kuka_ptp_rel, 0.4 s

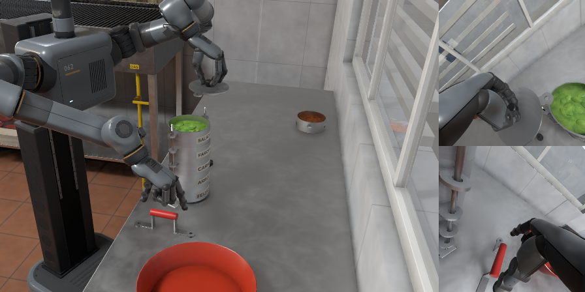R joints 93 79 -107 114 60 -38 62, 623 -222 95, 0 0 -100, 98 18 0, 67, tips 17 -10 123, 29 103 124, 6 44 75, -13 41 66. L joints 97 56 -58 93 -110 105 -107, 561 78 330, 0 1 -100, -92 -38 0, 14, tips 17 -32 123, 25 -60 124, 6 -64 124, -14 -58 121. Torso joints 672. Base. Camera 1217 -935 764, -45 75 -47, 85 53 3

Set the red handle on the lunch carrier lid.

R: PTP_REL {A1 0.02, A2 -0.01, A3 0.01, A4 0.03, A5 -0.03, A6 -0.05, A7 0.04}
R: GRIP(67.3)
L: PTP_REL {A1 4.01, A2 -13.50, A3 -2.30, A4 -10.19, A5 -1.91, A6 -3.28, A7 -2.08}
L: GRIP(0.0)
